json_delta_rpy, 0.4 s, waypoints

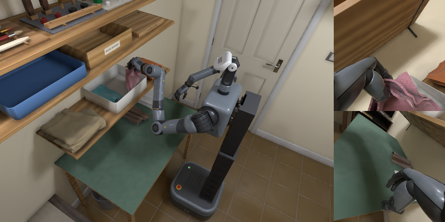R 429 -364 95, 1 0 -100, 58 81 0, 36, tips 17 20 124, 26 73 124, 6 73 124, -15 73 121. L 665 16 555, 63 -15 -76, -74 18 -65, 6, tips 10 -26 123, 23 -46 123, 6 -51 126, -13 -48 121. Base. Camera -58 998 1365, 29 -64 -71, -88 -47 7

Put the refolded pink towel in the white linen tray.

{"right": {"position": {"x": -0.1, "y": 0.1, "z": 0.2}, "thumb": {"thumb_x": -0.1, "thumb_y": 0.1, "thumb_z": 0.0}, "index": {"index_x": -0.1, "index_y": -0.1, "index_z": 0.0}, "middle": {"middle_x": 0.0, "middle_y": -0.2, "middle_z": -0.1}, "ring": {"ring_x": -0.2, "ring_y": 0.0, "ring_z": 0.0}}, "left": {"position": {"x": -15.0, "y": -0.9, "z": -20.0}, "rotation": {"roll": 1.1, "pitch": 5.4, "yaw": -6.1}, "grip": 0.00, "thumb": {"thumb_x": 11.0, "thumb_y": -33.4, "thumb_z": -13.2}, "index": {"index_x": -0.9, "index_y": 17.3, "index_z": -8.8}, "middle": {"middle_x": 0.0, "middle_y": 13.8, "middle_z": -7.7}, "ring": {"ring_x": 0.5, "ring_y": 0.3, "ring_z": 0.5}}}
